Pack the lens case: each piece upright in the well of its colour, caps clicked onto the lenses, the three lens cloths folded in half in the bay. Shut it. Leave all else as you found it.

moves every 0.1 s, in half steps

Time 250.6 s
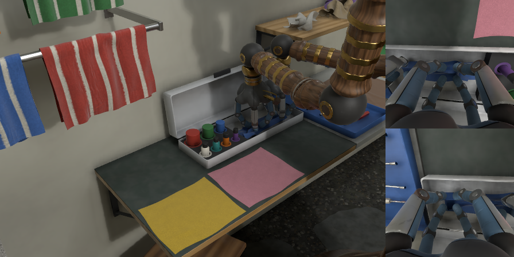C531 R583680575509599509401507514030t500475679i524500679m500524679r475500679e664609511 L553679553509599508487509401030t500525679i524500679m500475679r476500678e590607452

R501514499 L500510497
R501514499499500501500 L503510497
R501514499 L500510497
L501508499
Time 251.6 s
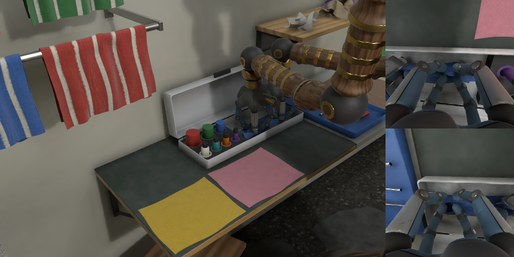C531 R583683575508599508401507514027t500477679i523500679m500523679r476500679e664608511 L554682553509599508487509401027t500523679i524500679m500476679r476500679e590607452

R504502496t500505500i495500500m500495500r506500500 L502498496t500495500i495500500m500506500r505500500
R504500496t500505500i495500500m500495500r506500500 L503498497t500495500i495500500m500506500r506500500
Rt500505500i495500500m500495500r506500500 L504498496499502501500t500495500i495500500m500506500r506500500
R503502497t500506500i495500500m501495500r506500499 Lt500495500i495500500m500506500r506500500
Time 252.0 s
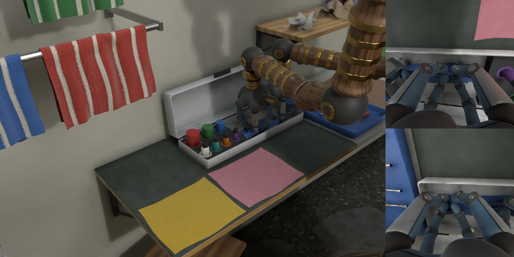C531 R583683574508599508401507514014t500484679i517499679m499517679r484500680e664609511 L554682552509599507486508401013t500516679i518500679m500484679r483500679e590608452

R503502497t500502500r502500499 L502500496500500500500t500496500i495500500r505500499
R504502496t500504498i493501497m501493497r507500497 L502500496t500498499i497500498m500504498r504500498
Rt500508496i488502494m501488494r512500494 L502498496t500494497i491500495m500510495r509501495
R504502496t500509495i486502492m502485492r515500493 L503498497t500491495i486500492m501515491r514501492
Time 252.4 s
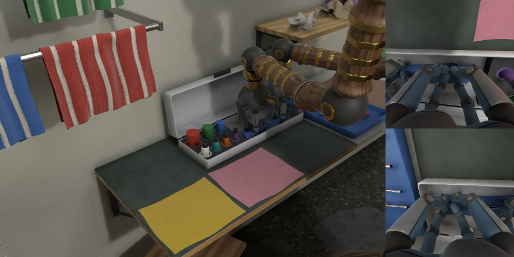C531 R584684574508599508401507514005t500488678i513499679m499513678r489501678e665609510 L554682552509599507486508401006t500513679i515501679m499487679r487499679e590608451

Ri487501492r514499492 L503500497t500491495i486499493m501515492r515501492
R503502497i488501493m501488493r513498493 L502500496
Ri489501494m501490494r511498493 L502498496
Rt500506497i490502495r511498494
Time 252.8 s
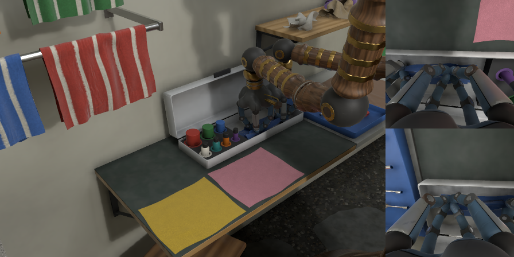C531 R584683574508599508401507514004t500489678i512498678m499512678r489502678e665609510 L555682551509599507486508401003t500512678i513501678m499489678r487499679e590608450

hold
Rm501491495r510498494
Ri491501495
Rt500505497r510498495
Ri493502495m500492495r509498495
Ri493502496m500492496
hold
Ri492501496m500491496
R501500499t500506497i491501495m500490495r510498494
R501496499 L501494499
R501494499 L501492499
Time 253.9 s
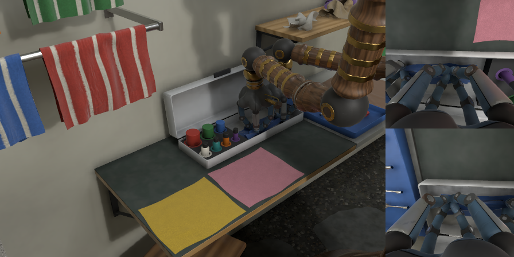C531 R584683574508599508401507514004t500489678i512499678m500513678r489501679e665609510 L555682551509599507486508401003t500512678i513501678m499489678r487499679e590608450

R501492499t500505497m500491495r509499495 L501490499
R501490499i492501496m500492496r508500496 L500490497
R501488499 L500490497
R500488500t500499501i500501501m500499501r498499501 L501490499
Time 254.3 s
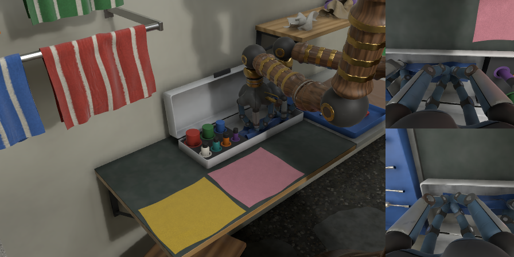C531 R584681573508599508401507514004t500489678i512499678m500513678r490501678e665609510 L555680551509599507486508401003t500512678i512502678m499489678r487499679e590608450

R500490500i499501501 L501490499
R500490500i499502500 L501492499
Ri498501499 Li488498493
hold
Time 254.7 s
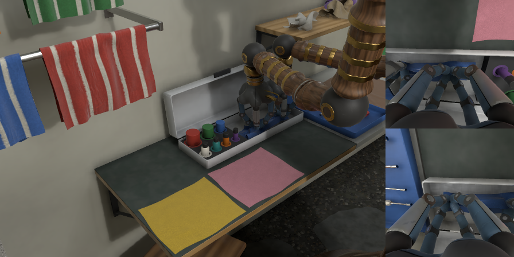C531 R584680574508599508401507514007t500487680i513500679m500513680r488500679e665609510 L555679551509599507486508401003t500512678i512502678m499489678r487499679e590608450

hold
Rm500498498
hold
Rt500506499i494500499m500493499r506500499 Lt500490494i485498491m501516490r518501490
Rm500494499 Lt500489494i484498491m501517490r519501489
Rt500507499i493500499m500494499r507500499
Rt500508499i491500500m500491500r509500500
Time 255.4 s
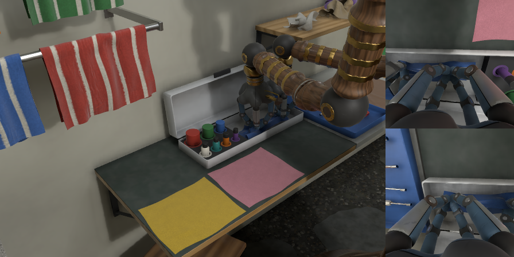C531 R584680574508599508401507514003t500489681i512500681m501512681r489500681e665609510 L555679551509599507486508401002t500511678i512502678m499490678r487498679e590608450

Rt500509499i490500499r510500499 Li484498490m501517489
Rt500510498m500489497
Rt500512493i483500493m500483492r516499493
Rt500518490i476500488m500475488r524499488
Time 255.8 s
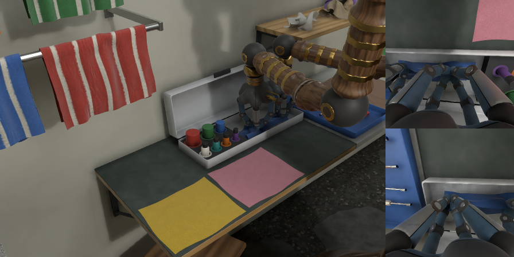C531 R584680574508599508401507514002t500490684i511500684m500511684r489501684e665609510 L555679551509599507486508401002t500511678i512502678m499490678r487498679e590608450

Rt500521487i471500484m500471484r529499484
Rt500521488
Ri473500485m500471484
hold
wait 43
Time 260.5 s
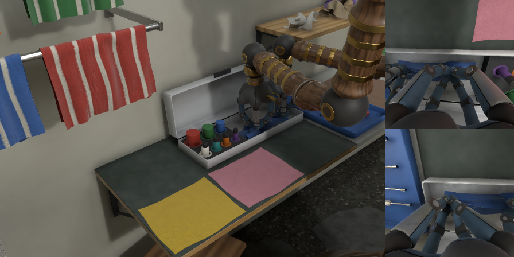C531 R584680574508599508401507514001t500490683i509500683m500511684r491500683e665609510 L555679551509599507486508401002t500511678i512502678m499490678r487498679e590608450

R499492501503500500500 L499492501504500502500
R497486503507500502500 L497486503507500502500
R496484501508500500500 L497486503508500500500
R496484501508500500500 L497488503508498500500
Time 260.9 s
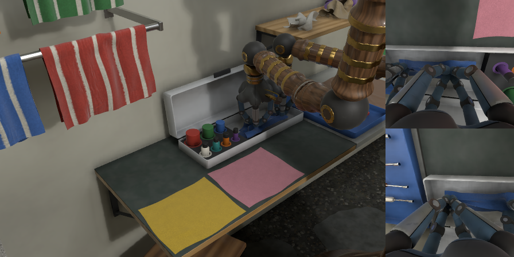C531 R583677575508599513401506514001t500490683i509500683m500511684r491500683e666609509 L554676552508599512486513402002t500511678i512502678m499490678r487498679e590608448

R494482503507500502500 L496486504508498500500
R496484504507500502500 L496486504510500502500
R496486504508498500500 L496486504510500502500
R496486504508498500500 L496488501507500502500
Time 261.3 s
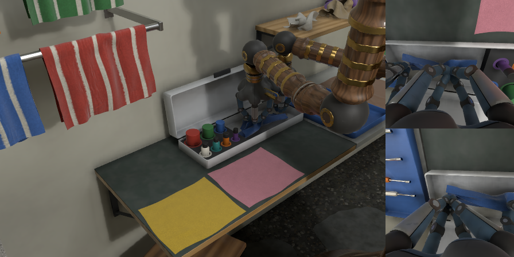C531 R582674576507598519401504514001t500490683i509500683m500511684r491500683e666609509 L553673554507598519487519403002t500511678i512502678m499490678r487498679e588609445

hold
L500496500503500500500
Rt500505496i495500498m500493497r506500497
R501498499t500503496i498501496m499496495r503499495
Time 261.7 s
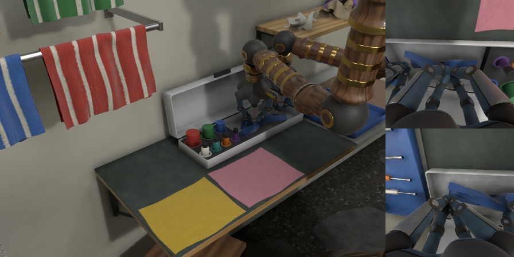C531 R582673576507598520401504514003t500489683i510500683m500511684r490500684e666609508 L552673554507598520486521403002t500511678i512502678m499490678r487498679e588609444

Rr503499495
Rr504499495
Rt500506497i493501495m499493495r507499495
Rt500506497i492501495m499491495r509499495
Ri491501495m499491495
Rt500506497m499491495
Rr509499495
R500500497t500505496i493500495m499492495r508499495
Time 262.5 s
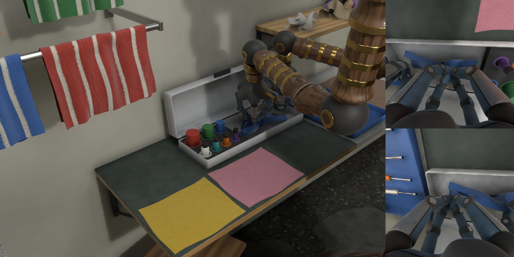C531 R582673576507598520401504514003t500490680i511501681m500512681r489501681e666609508 L552673554507598520486521403002t500511678i512502678m499490678r487498679e588609444

R500502497499500501500t500497498i501500497m499500497r499499497
R502504496496500501500t500487499i512500498m499511498r487499499
R502504496494502500500t500483500i516501499m499516499r482499501
R502504496t500486500i514500500m500514500r486500500
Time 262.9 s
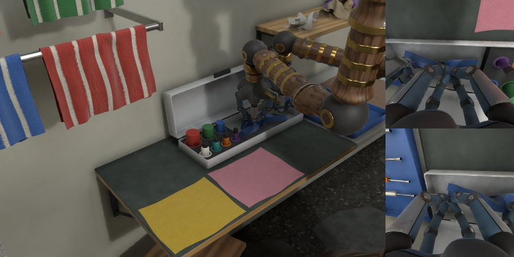C531 R582674576506598517401504514014t500482679i516501678m499516679r483500679e666609509 L552673554507598520486521403002t500511678i512502678m499490678r487498679e588609444

R500504497496500501500t500494499r493500499
R502504496494500500500t500499500m501502500r499500499
R502502496494500500500
R500502497494500500500i500499500
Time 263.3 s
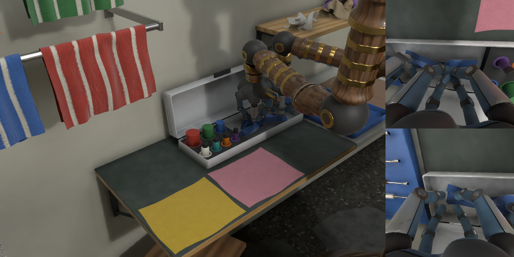C531 R582676575506599513401505514035t500473679i527501679m499527679r473500679e665609510 L552673554507598520486521403002t500511678i512502678m499490678r487498679e588609444

R500504497t500501500
R502504496496500501500i499499500m500499500r501500500
R503504494494500500500
R502504496494500500500
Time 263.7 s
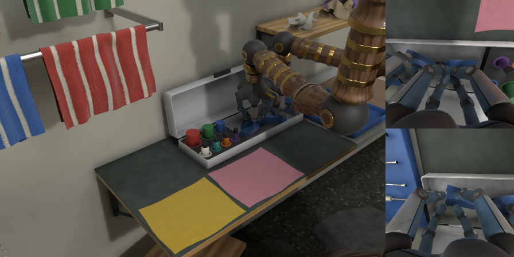C531 R582677574507599510401505514033t500474679i526500679m500526679r474500679e664609510 L552673554507598520486521403002t500511678i512502678m499490678r487498679e588609444

R500508497
R502510496497500500500
R502512496
R501512499497502503500
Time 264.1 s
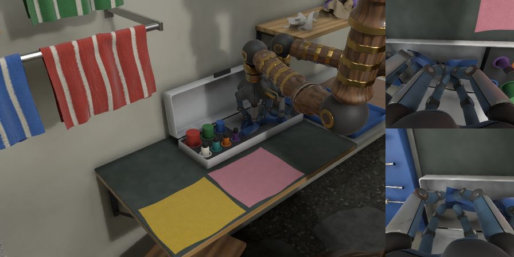C531 R582679574507600507401506514033t500474679i526500679m500526679r474500679e664609511 L552673554507598520486521403002t500511678i512502678m499490678r487498679e588609444

R501512499
R503514497499500501500
R502514496499498501500
R502512496499500501500
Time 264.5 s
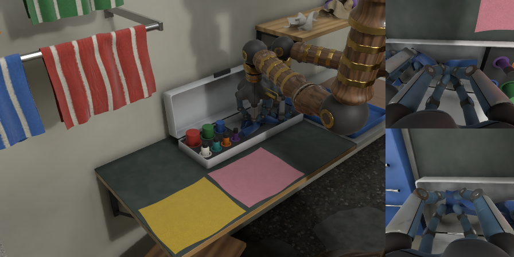C531 R582683574505600506401505514032t500474679i526500679m500526679r474500679e664609511 L552673554507598520486521403002t500511678i512502678m499490678r487498679e588609444

hold
hold
Rm501500500
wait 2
R500502500
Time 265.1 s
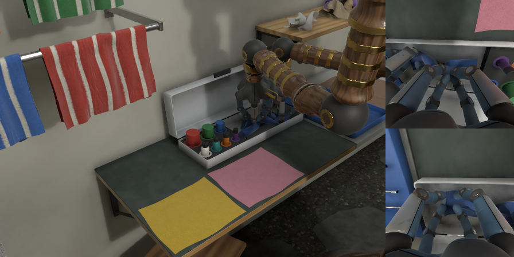C531 R582683573505600505401504515032t500474679i526500679m500525679r474500679e664609511 L552673554507598520486521403002t500511678i512502678m499490678r487498679e588609444

Rm500501500
R501502499
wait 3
R501504499
hold
Rm501502501
Ri501501501
Rm501503502
hold
Rt500505500i497500501m500498501r505500500
Ri496500501m500496501
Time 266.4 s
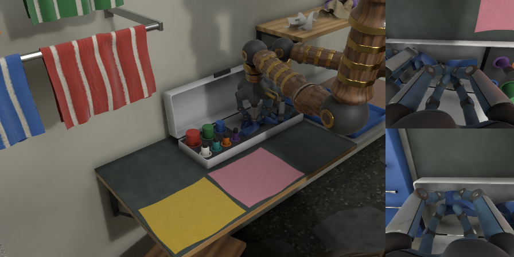C531 R581683574505600505401504515030t500475679i524500679m500524678r475500679e664609511 L552673554507598520486521403002t500511678i512502678m499490678r487498679e588609444

R500504497t500505500r506500500
Rt500505500i495500500m500495500r505500500
R502504496t500505498i493500497m500493497r508500497
R502504496t500512494i483500491m501484491r517500490
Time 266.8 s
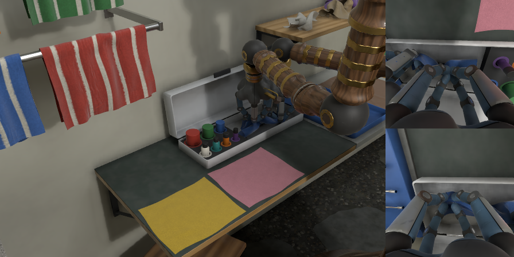C531 R581684573505600505401504515017t500482679i518500678m499518678r482500679e664609511 L552673554507598520486521403002t500511678i512502678m499490678r487498679e588609444

R500504497t500515492i479500488m501479488r522500487
Rt500510495i486500492m500486492r514500492
R501500499t500505497i490502495m501490495r509500495
R501502499t500504498i493502496m501493496r506500497
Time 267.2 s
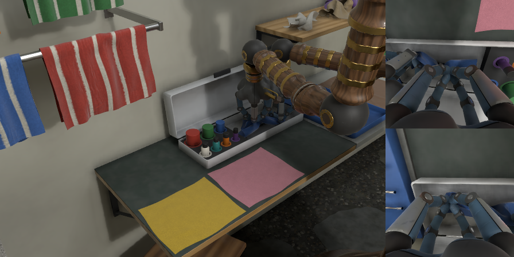C531 R581684573505600505401504515004t500488676i511498675m499512675r491500674e664609511 L552673554507598520486521403002t500511678i512502678m499490678r487498679e588609444

Rt500502499i495502498m501495498r504500499
R501502499t500501500i497501499m501497499r502500500
Rt500501500i499501500m501498500r501500500
Rt500500501i500501500m501500500r499501500
Rt500499501i501501501m500501501r498501501
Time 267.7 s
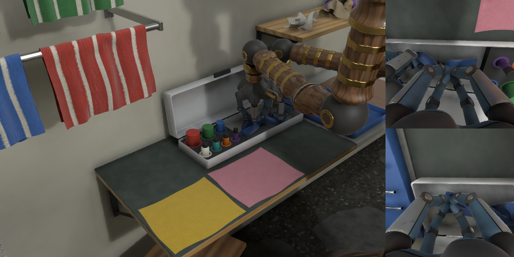C531 R581684573505600505401504515006t500487677i512499676m500512676r489500676e664608511 L552673554507598520486521403002t500511678i512502678m499490678r487498679e588609444

Rt500501499i498501499m500498499r502500499
Rt500505497i491501495m500491495r509500495
Rt500510494i485501491m500485491r515500491
hold
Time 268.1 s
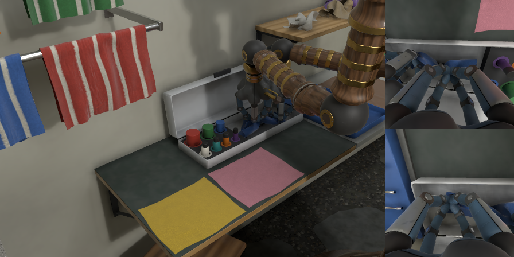C531 R581684573505600505401504515003t500489676i511499675m499511675r491500675e664609511 L552673554507598520486521403002t500511678i512502678m499490678r487498679e588609444

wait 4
R503498497
R503494497
R501492499
R501490499
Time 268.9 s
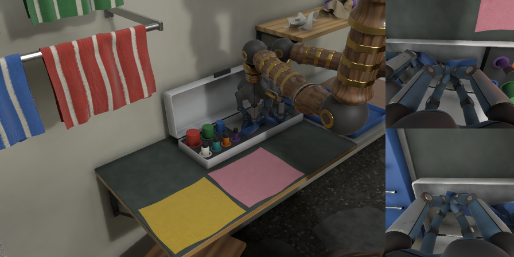C531 R581684573505600505401504515003t500489676i510500675m501511675r491500675e664609511 L552673554507598520486521403002t500511678i512502678m499490678r487498679e588609444

R501488499
R500488500
R500484500504500499500
R501482501507498499500
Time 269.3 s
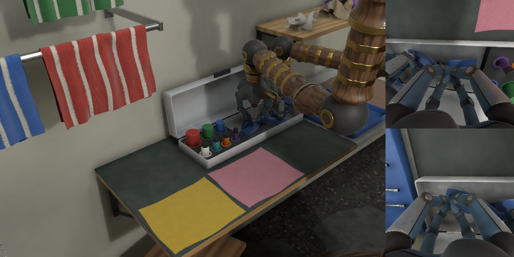C531 R581681573505600506401504515003t500489676i510500675m500511675r491500675e664609511 L552673554507598520486521403002t500511678i512502678m499490678r487498679e588609444

R500486500t500500503i502500504m500502504r497500504
R500492500503500500500
Rt500501502i500500503m500500503r499500504
Rt500505500i495500500m500495500r503500501
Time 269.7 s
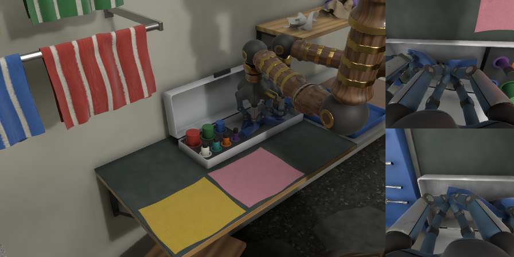C531 R581679574505599509401504514008t500487680i513500679m500514680r488500679e665609510 L552673554507598520486521403002t500511678i512502678m499490678r487498679e588609444

R500498500t500497499i503500499m500502499r496500500
R496494504504500502500i504500499r496500499
R490492510508500503500
R488492511510500505500
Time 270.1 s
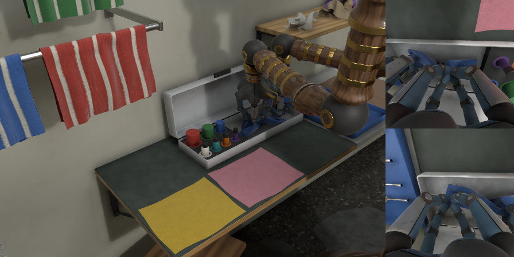C531 R580678575504599512401503514011t500484679i515500679m500515678r485500678e665609510 L552673554507598520486521403002t500511678i512502678m499490678r487498679e588609444

R491494511508498506500
R490500510507498504500
R490506510507500504500
R490508510507500504500
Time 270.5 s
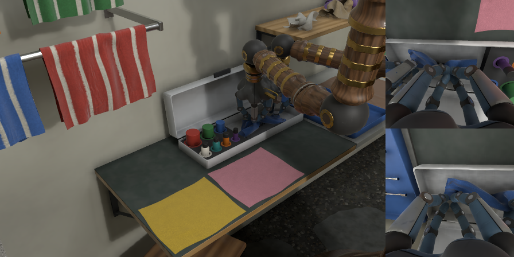C531 R577679578501598517401498514012t500484679i516500679m500516679r484500679e665609510 L552673554507598520486521403002t500511678i512502678m499490678r487498679e588609444

R493510507507500504500
R496508504506500503500
R499508501
R500508500
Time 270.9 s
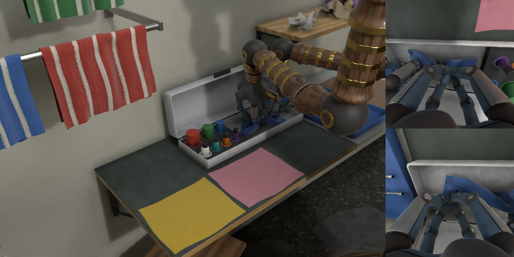C531 R576681579499598521401496514012t500484679i516500679m500516679r484500679e665609510 L552673554507598520486521403002t500511678i512502678m499490678r487498679e588609444

R501508499
R501508499
R501508499
hold
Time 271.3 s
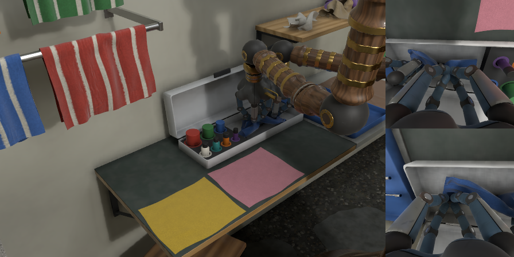C531 R576683579499598521401496514012t500484679i516500679m500516679r484500679e665609510 L552673554507598520486521403002t500511678i512502678m499490678r487498679e588609444

hold
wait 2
R501502499
hold
R500502500
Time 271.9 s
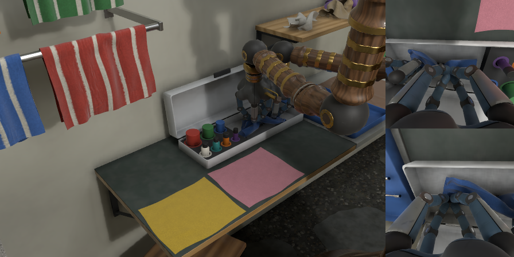C531 R576683579499598521401496514012t500484679i515500678m500516679r484500679e665609510 L552673554507598520486521403002t500511678i512502678m499490678r487498679e588609444

hold
R501504499
Ri502501501
Ri503501502
Rt500500501
Ri503500503
Rt500499501i504500503
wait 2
R500504500i506500502
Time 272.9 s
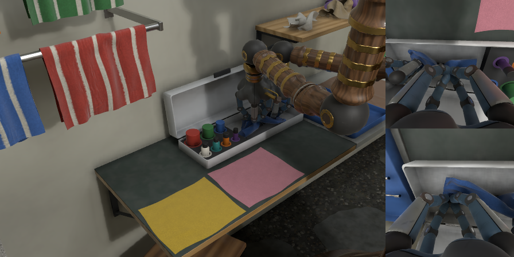C531 R576683580499598521401496514012t500485679i514500678m500516679r484500679e665609510 L552673554507598520486521403002t500511678i512502678m499490678r487498679e588609444

R498504504i506501502
R498504507i506501503
R497502508i506501503
R496504507
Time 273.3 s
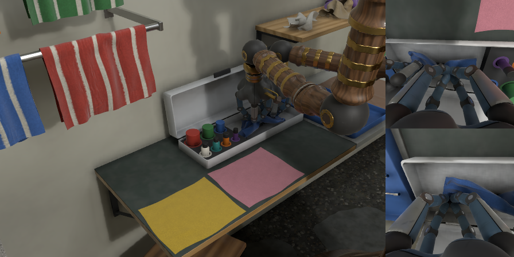C531 R575683581499598521401496514012t500484679i515500679m500516679r484500679e664609511 L552673554507598520486521403002t500511678i512502678m499490678r487498679e588609444

R496504507t500499500
R497502508i506501503
R497502508
R497502508i506501503
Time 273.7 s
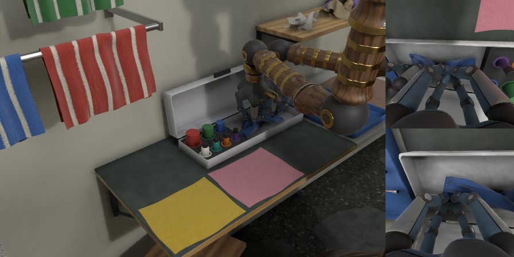C531 R574683583499598521401496514013t500484679i516500679m500516679r484500679e662608512 L552673554507598520486521403002t500511678i512502678m499490678r487498679e588609444

R496502507
R496502507t500501500
R497502508i505501503
R497502508
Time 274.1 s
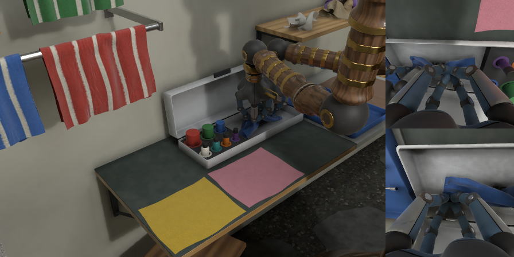C531 R572683585499598520401496514012t500484679i516500679m500516679r484500679e661607514 L552673554507598520486521403002t500511678i512502678m499490678r487498679e588609444

hold
R500504500
hold
hold
L503502494504500502500
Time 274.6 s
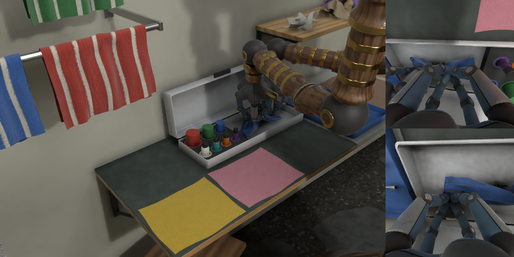C531 R572683586499598520401496514012t500485679i516500679m500516679r484500679e660607514 L552673554507598520486521403002t500511678i512502678m499490678r487498679e588609444

L504504493508500503500
L505506490510498505500
L506506492511498506500
L506506492513500505500
